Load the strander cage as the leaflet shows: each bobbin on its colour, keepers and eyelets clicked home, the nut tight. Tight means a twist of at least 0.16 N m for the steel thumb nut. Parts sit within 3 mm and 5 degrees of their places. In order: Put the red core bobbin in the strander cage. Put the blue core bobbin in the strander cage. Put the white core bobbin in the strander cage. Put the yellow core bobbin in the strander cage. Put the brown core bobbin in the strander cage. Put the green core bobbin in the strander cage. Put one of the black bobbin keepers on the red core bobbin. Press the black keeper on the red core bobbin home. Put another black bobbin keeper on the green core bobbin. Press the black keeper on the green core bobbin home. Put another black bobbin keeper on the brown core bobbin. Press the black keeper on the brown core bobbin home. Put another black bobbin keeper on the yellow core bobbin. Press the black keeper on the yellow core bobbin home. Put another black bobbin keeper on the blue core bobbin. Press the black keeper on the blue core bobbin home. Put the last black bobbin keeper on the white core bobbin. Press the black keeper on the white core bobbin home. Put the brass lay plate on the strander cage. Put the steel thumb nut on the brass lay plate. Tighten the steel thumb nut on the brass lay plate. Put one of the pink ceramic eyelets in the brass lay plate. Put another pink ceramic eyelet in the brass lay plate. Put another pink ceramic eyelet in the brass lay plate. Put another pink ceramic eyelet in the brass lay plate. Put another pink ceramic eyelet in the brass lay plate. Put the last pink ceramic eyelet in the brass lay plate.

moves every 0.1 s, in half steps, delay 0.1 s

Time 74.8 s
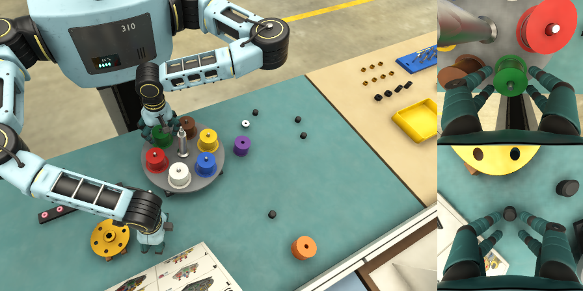C558 R469690291500600500507500600024t519481631i519520631m481521631r481480631e398615314 L465670366501600500410501456058t519538630i519464631m481463631r481538631e537596383

Rt500502499i500499499m500498499r500502499 L499472502
Rt500506498i500494498m500494498r500506498
R499496502t500506498i500492497m500493497r500507497 Lr500499500
R499484504i500491497 L499496502
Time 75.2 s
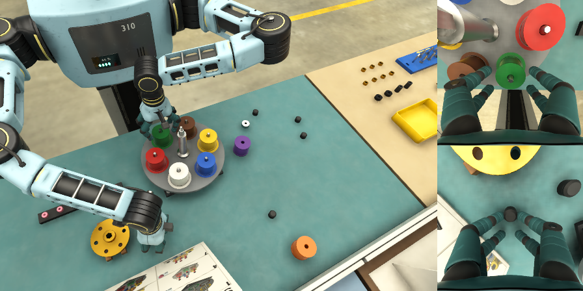C558 R469690291500600500507500600018t519484631i519518631m481516631r481484631e398615314 L465665366501600500410501456058t519538630i519463631m481463631r481538631e537593384

R499472504
R497458503i500491497
R497448501
R499458502
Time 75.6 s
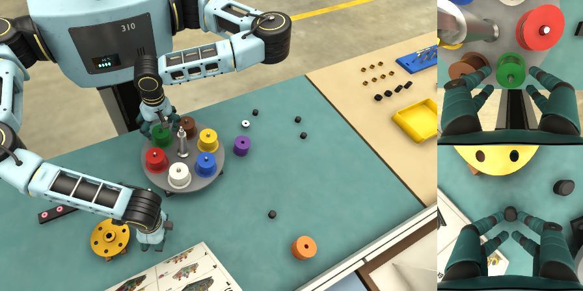C558 R469687291500600500507500600017t519484631i519518631m481510628r481490628e397613314 L465665366501600501410501456058t519538630i519463631m481463631r481537631e537593384

R499474502
hold
hold
hold
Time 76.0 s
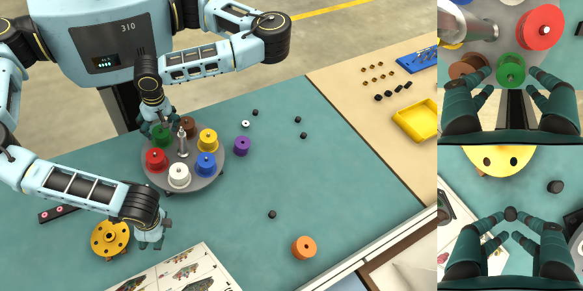C558 R469682291500600500507500600017t519484631i519518631m481510628r481490628e397611313 L465665366501600501410501456058t519538630i519463631m481463631r481537631e537593384

hold
hold
hold
R501498503
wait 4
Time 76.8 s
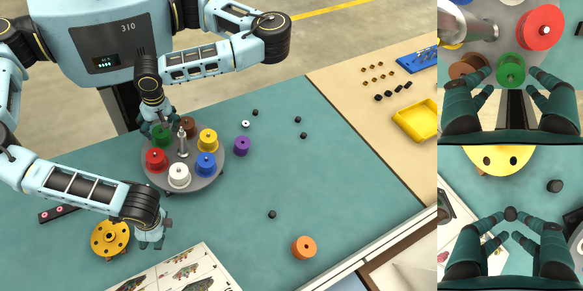C558 R469681291500600500507500600017t519484631i519518631m481510628r481490628e397611313 L465665366501600501410501456058t519538630i519463631m481463631r481537631e537593384

R499486514 L505480504502500501500t500488501i500512501m500512501r500488500
R498472532 L517460507
R498452555 L543438511504500501500t500498500i500502500m500502500r500498500
R496436576 L572424518506500502500t500495499i500508499m500508499r500492499
R497428595 L600422525507500503500t500496500i500504500m500504500r500496500
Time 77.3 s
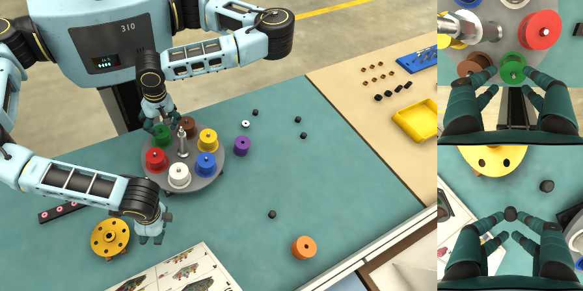C558 R469678295500600500507500600017t519484631i519518631m481510628r481490628e395609313 L468660367501600501410501456040t519528631i519472631m481472631r481528631e539591388

R498426609 L619430532509500504500t500495499i500506499m500507499r500494499
R498432618 L630448535509500504500t500494499i500508498m500509498r500492498
R499440622 L636468537509500504500t500499500i500499500m500499500r500501500
R499448627503500503500 L638494537509500504500t500501501i500498501m500498501r500502501
